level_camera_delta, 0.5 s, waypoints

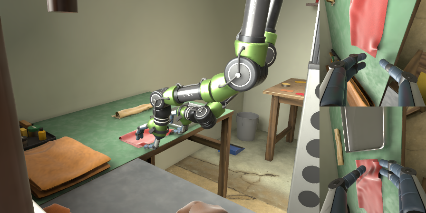R 67 493 1254, -35 68 64, 55 70 -45, 30, tips 0 -24 145, 12 23 147, -12 23 146. L -74 496 1083, -54 71 45, 55 70 -45, 30, tips 0 24 145, 12 -23 146, -12 -23 147. Base. Camera 534, 0 30 95, 100 1 0

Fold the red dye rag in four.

R510466490500500500501t500500500i500500500m500500500 L504466476500500500501t500500500i500500500m500500500 B500500500
